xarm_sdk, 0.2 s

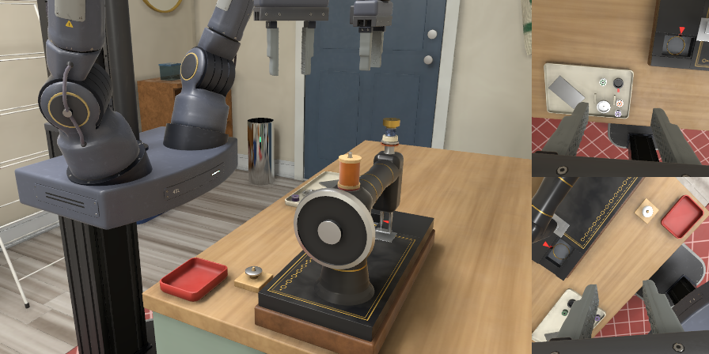R 457 -77 355, -1 -1 -100, -72 -70 1, 44. L 506 198 340, 0 0 -100, 0 -100 0, 62. Base. Camera 814 -787 434, -47 82 -32, 87 49 -1
right.set_servo_cartesian([456.6, -77.3, 354.5, 179.4, 0.1, -45.9])
right.set_gripper_position(338)
left.set_servo_cartesian([505.8, 197.7, 340.5, -179.9, 0.0, -0.1])
left.set_gripper_position(477)
base.move(0.0, 0.0, 0.0)

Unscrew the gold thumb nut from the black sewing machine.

right.set_servo_cartesian([502.7, -56.2, 346.8, 179.8, -0.1, -68.9])
left.set_servo_cartesian([544.7, 211.3, 317.4, -179.9, -0.3, -0.1])
left.set_gripper_position(328)
